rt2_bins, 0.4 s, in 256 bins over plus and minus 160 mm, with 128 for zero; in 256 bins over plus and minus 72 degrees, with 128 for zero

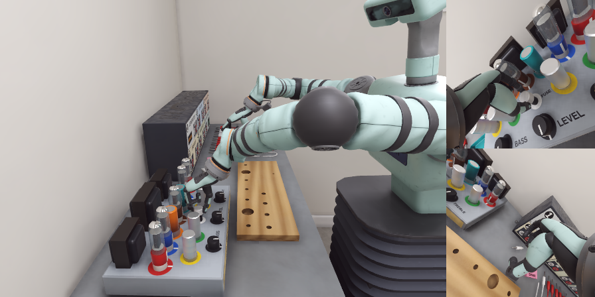R 500 -233 181, 1 0 -100, 100 0 1, 33, tips 12 8 92, 12 71 93, 6 36 62. L 603 87 92, 0 1 -100, -99 -14 0, 9, tips 11 -25 104, 17 -54 106, 6 -38 53. Base. Camera 498 717 494, 5 -94 -35, -100 -4 -3

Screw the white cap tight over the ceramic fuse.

0 128 128 128 128 128 128 152 128 128 128 128 128 128 128 128 128 129 129 128 128 128 125 255 129 128 129 128 128 128 128 128 128 128 128 128
